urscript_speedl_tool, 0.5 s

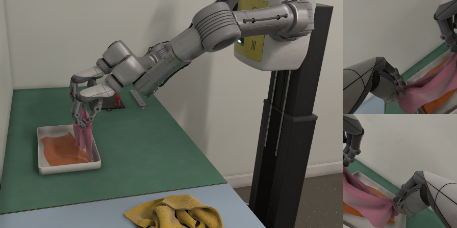R -308 510 1332, -19 98 -6, -94 -20 -29, 0, tips 17 41 134, 25 55 136, 6 54 135, -11 52 132. L -254 510 1162, -19 98 -7, 94 20 28, 1, tips 17 -43 133, 25 -59 135, 6 -60 135, -11 -56 132. Base. Camera 1477, 2 37 93, 100 -5 0

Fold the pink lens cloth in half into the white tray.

speedl(in_tool([-0.075, 0.185, 0.050, -0.17, 0.00, -0.01]), a=5) # right
rq_move(255) # right
set_thumb([0.000, 0.000, 0.000]) # right
set_index([0.000, 0.000, 0.000]) # right
set_middle([0.000, 0.000, 0.000]) # right
set_ring([0.000, 0.000, 0.000]) # right
speedl(in_tool([0.073, -0.182, 0.049, 0.17, 0.00, -0.03]), a=5) # left
rq_move(255) # left
set_thumb([0.000, 0.000, 0.000]) # left
set_index([0.000, 0.000, 0.000]) # left
set_middle([0.000, 0.000, 0.000]) # left
set_ring([0.000, 0.000, 0.000]) # left
set_base([0.000, 0.000, 0.000])
